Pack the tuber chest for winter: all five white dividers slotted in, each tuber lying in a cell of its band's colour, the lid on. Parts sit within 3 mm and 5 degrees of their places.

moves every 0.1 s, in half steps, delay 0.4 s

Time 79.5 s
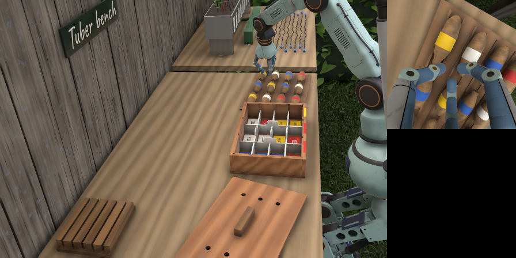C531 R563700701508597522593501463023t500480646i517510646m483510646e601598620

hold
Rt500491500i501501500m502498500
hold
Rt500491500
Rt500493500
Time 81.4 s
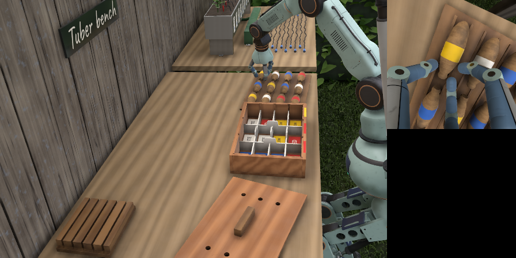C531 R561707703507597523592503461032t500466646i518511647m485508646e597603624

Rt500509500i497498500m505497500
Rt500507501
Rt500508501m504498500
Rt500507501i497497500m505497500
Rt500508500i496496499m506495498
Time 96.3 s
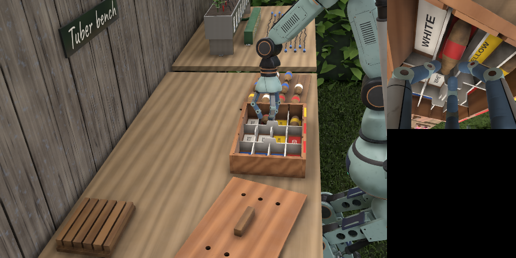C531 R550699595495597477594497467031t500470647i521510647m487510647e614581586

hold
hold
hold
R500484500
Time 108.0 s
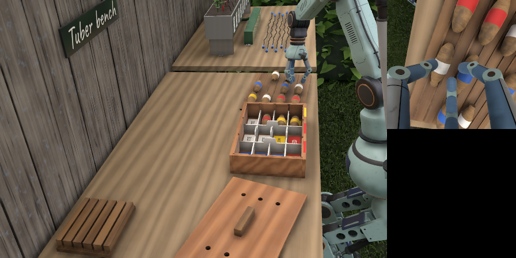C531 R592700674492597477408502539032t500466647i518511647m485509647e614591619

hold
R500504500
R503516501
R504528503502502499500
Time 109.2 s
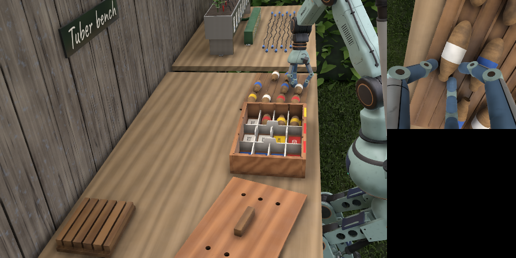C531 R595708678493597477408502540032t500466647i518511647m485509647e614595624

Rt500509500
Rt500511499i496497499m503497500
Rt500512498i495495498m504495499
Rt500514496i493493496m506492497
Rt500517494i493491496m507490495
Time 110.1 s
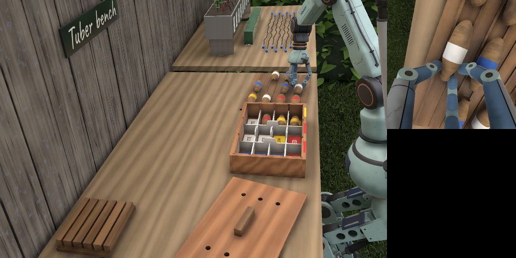C531 R595708678493597477408503540023t500474649i515511647m489509648e614595624

R499486498
R496468495
R482448475506498504500
R462436452512496507500
R444444427519492511500
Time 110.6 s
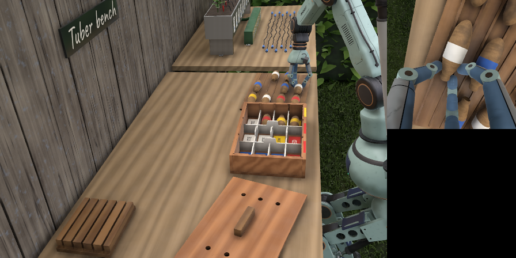C531 R595708678493597477408503540022t500474649i515510647m489508648e614594623

R432458413525490515500
R429466405527490516500
R429470405528490518500
R427472406530490517500
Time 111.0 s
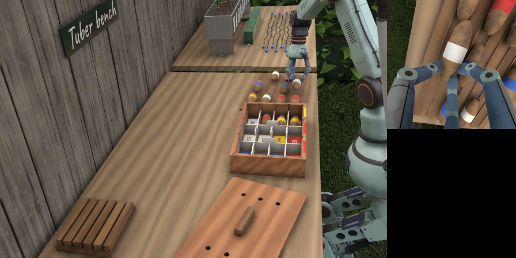C531 R590698673490598482408498539022t500474649i515510647m489508648e615589613

R427472406529490515500
R429470405529490515500
R430472407529492515500
R434474416528492513500
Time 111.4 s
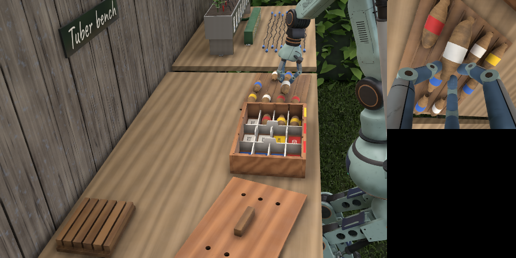C531 R572689651478597504406478527022t500474649i515510647m489508648e624578583

R438476425526492512500
R441482426525492510500
R441490426523494511500
R442500432521494512500
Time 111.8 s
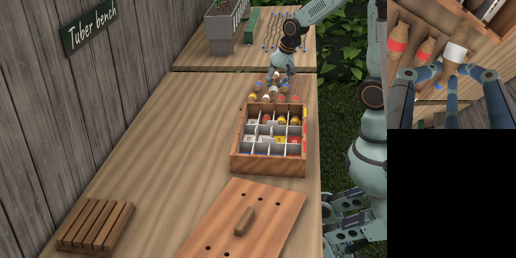C531 R558683633468592523408465516022t500474649i515510647m489508648e635576575

R450532446518496509500
R465566463510498506500
R483566482504498505500
R496546495
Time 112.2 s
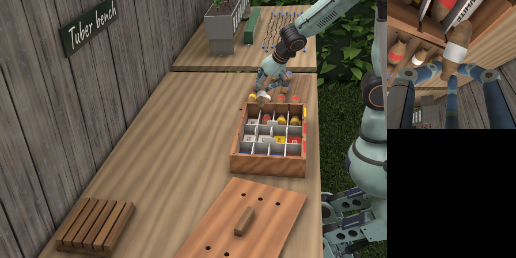C531 R545679616460583537410456502022t500474649i515510647m489508648e640576579

R500522500
hold
hold
hold
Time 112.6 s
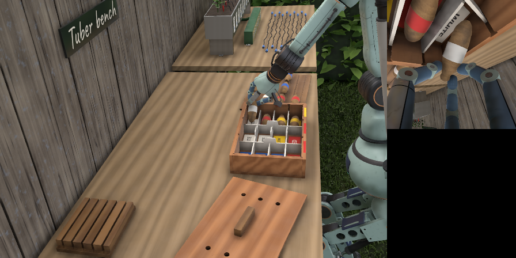C531 R537691607455578544413452496022t500474649i515510647m489508648e624578582

R500508496496502502500
R500516491495502503500
R501518493
R501514497498500501500
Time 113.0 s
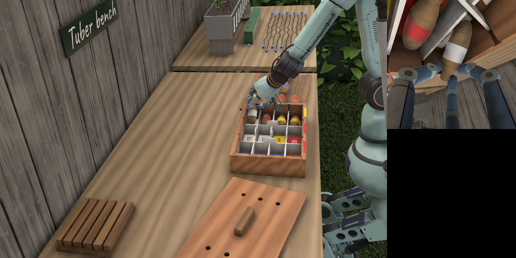C531 R537693607455578544413451496022t500474649i515510647m489508648e623578582

hold
R500502500
hold
hold
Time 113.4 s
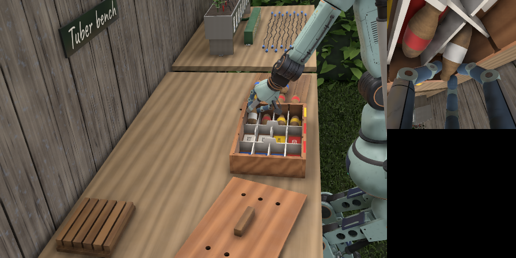C531 R537696606454578542413450498022t500474649i515510647m489508648e621579582

Rt500493499i503502500m497502500
Rt500495498i504502500m496503500
Rt500495497i506504500m495503500
Rt500492498i503502500m497501500
Rt500493500i500499500m499499500
Rt500497501m500498499
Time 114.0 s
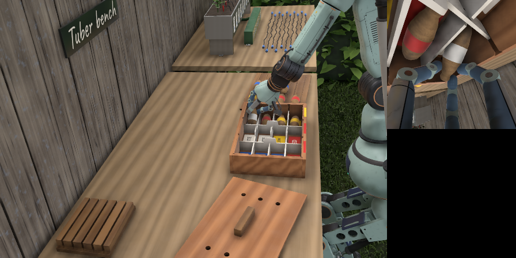C531 R537696606454578542413450498023t500473648i515510647m489508648e620579582

Rt500501501
Rt500503501i499499500
Rt500504501
Rt500501500
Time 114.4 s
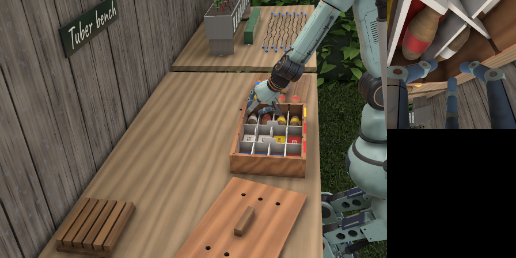C531 R537696606454578542413450498036t500464646i520513647m485510648e620579582

hold
hold
hold
hold
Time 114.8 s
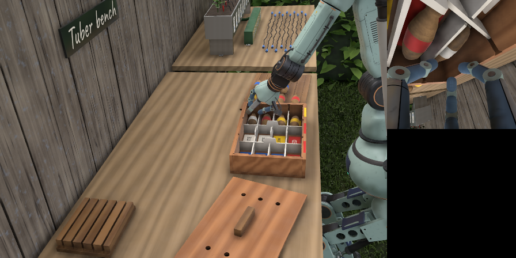C531 R537696606454578542413450498032t500466647i518511647m485509647e620579582

hold
hold
R500488500
R502474504
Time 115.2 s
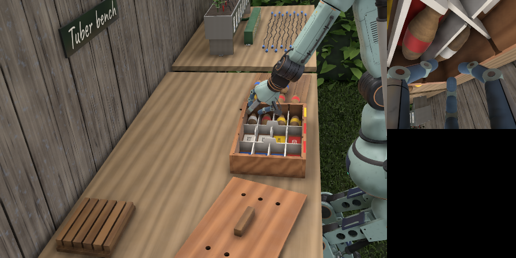C531 R537696606454578542413450498032t500466647i518511647m485509647e620579582

R507458519497504493500
R514450540491506482500
R524474564485508469500
R530508583481512460500
R531528589480512457500
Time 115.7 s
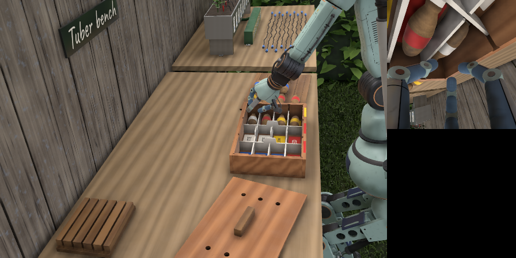C531 R537693607455579542413451498032t500466647i518511647m485509647e625578582

R531536589480512457500
R529540584481512460500
R524542570485510467500
R517538545491506480500
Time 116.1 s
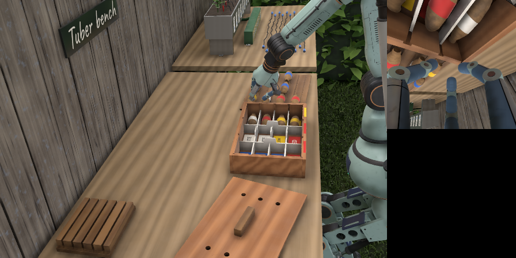C531 R542689620474590536405469508032t500466647i518511647m485509647e625578582

R508528521
R503514505
hold
hold
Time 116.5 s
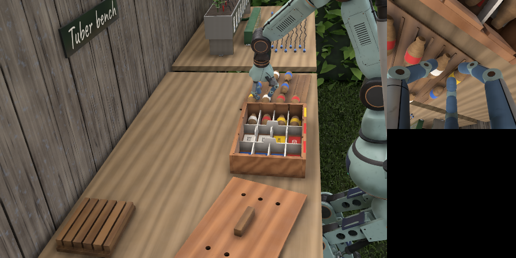C531 R550698639506597523402502520032t500466647i518511647m485509647e606585592

hold
Ri497498500m497502500
hold
hold
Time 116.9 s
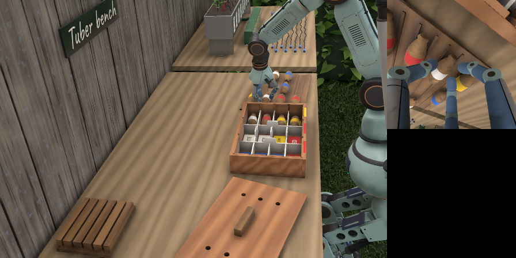C531 R551701641507597522402503520032t500466647i518511647m485509647e605585593

hold
Rm499500500
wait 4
R498516501
R497530504502500499500
R499530503
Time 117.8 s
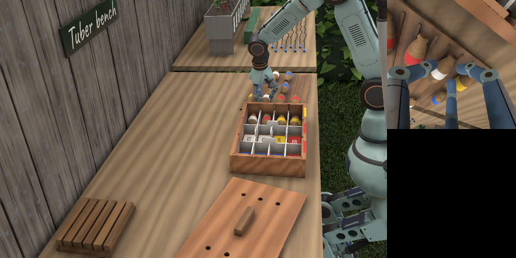C531 R551701641507597522402503520032t500466647i515509647m482510647e605585593

R503524501
R504514498
hold
R500500500
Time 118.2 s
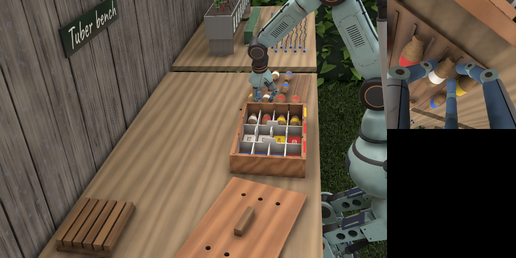C531 R550705641508597523402503520032t500466647i515509647m482510647e603586594

hold
Rt500510500i495497500m503498500
Rt500508501
Rt500509500
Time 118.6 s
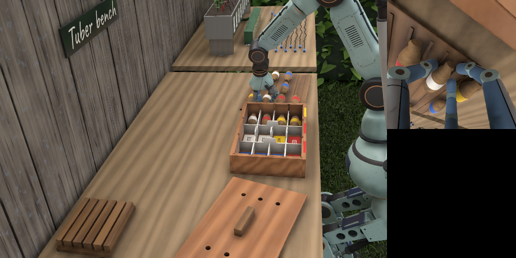C531 R551708641508597523402503520032t500466647i515509647m482510647e601587595

Rt500509500i496497499m504498499
Rt500511499i495495498m505497499
Rt500512498i493493497m506495498
Rt500516495i492491495m507493497
Rt500519493i493489495m507492496
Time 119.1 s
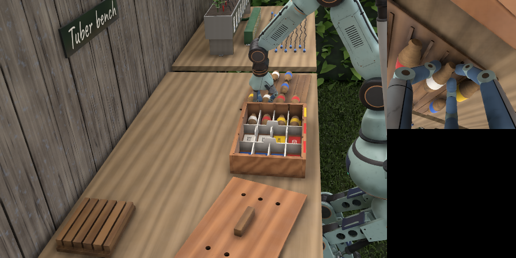C531 R551708641508597523402503520025t500472648i512508648m483510647e602587595

Rt500519492i495488495m505491496
hold
hold
R500486500
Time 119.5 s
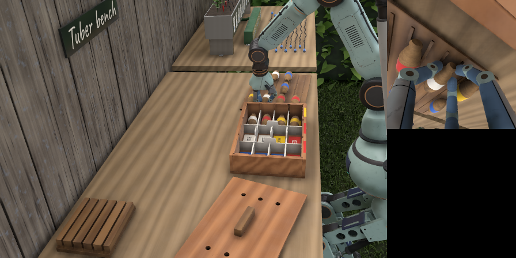C531 R551707641508597523402503520022t500475649i511509648m485510647e602587595

R499466494498500501500
R494446463488498503500
R489434430477498507500
R486430409463500511500
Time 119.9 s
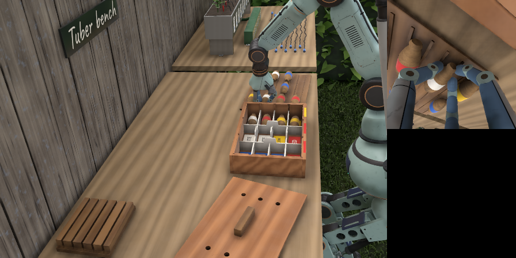C531 R551707641508597523402503520021t500476649i511509648m485511647e602587595

R484432399451498514500
R482432396447498514500
R484432395445498515500
R484434395446498517500
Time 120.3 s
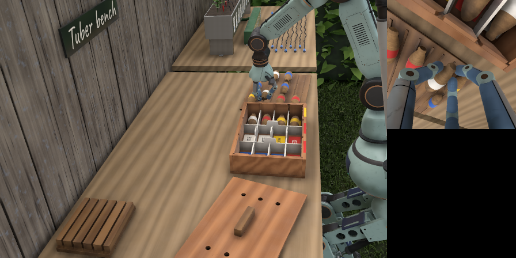C531 R549695630504599511402502519021t500476649i511509648m485511647e609583590

R482434396447498518500
R481434394446498517500
R483444398450500515500
R484486406461500512500
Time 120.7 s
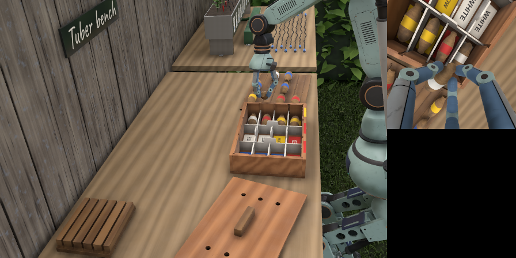C531 R545680607493596474402498518021t500476649i511509648m485511647e617580586

R487538422475500507500
R491580453486500504500
R497598484495500503500
R501582497
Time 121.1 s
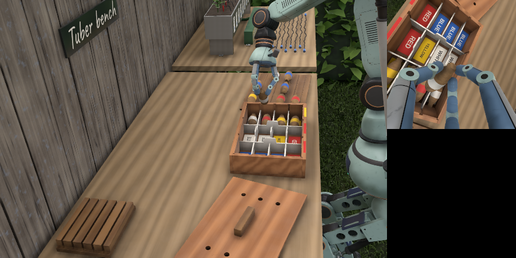C531 R541668583483579441402493519021t500476649i511509648m485511647e621579584

R501552502
R503524501
hold
R500500500
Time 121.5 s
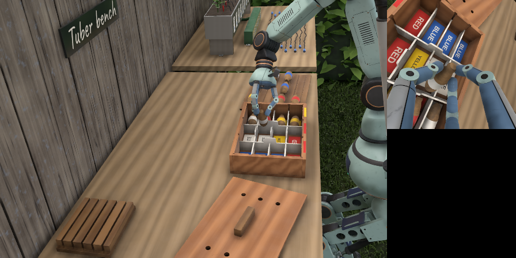C531 R540684574481573435402492519021t500476649i511509648m485511647e613581587

hold
hold
R503508505503500501500
R505516511505498502500
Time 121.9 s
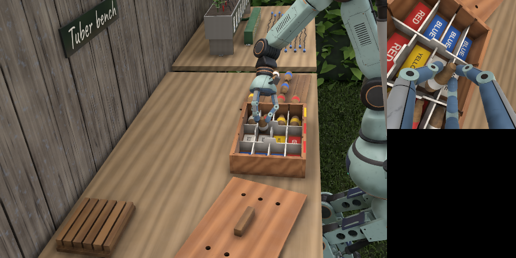C531 R540689574481573435402492519021t500476649i511509648m485511647e609583589

R504518509
R502516504
R501510502
hold
hold
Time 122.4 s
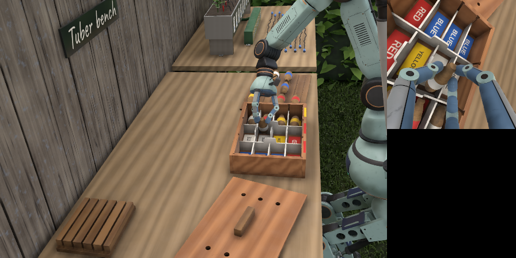C531 R540691575481574436402491519021t500476649i511509648m485511647e609583589

hold
Rt500493499i503502500m497502500
Rt500494498i504503500m496502500
Rt500495498i505503500m495503500
